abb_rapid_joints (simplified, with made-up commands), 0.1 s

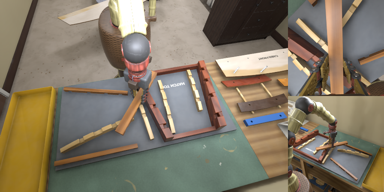R joints -9 21 21 91 1 46 35, 617 93 125, -1 1 -100, -46 -89 0, 35. Torso joints 246. Base. Camera 942 99 684, -51 2 -86, 4 100 1
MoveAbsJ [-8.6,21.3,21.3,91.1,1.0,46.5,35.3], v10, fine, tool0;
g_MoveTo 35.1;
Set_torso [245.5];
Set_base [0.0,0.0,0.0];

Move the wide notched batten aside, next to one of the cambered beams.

MoveAbsJ [-3.3,22.0,21.2,89.9,0.6,46.7,39.3], v400, fine, tool0;
g_MoveTo 23.9;
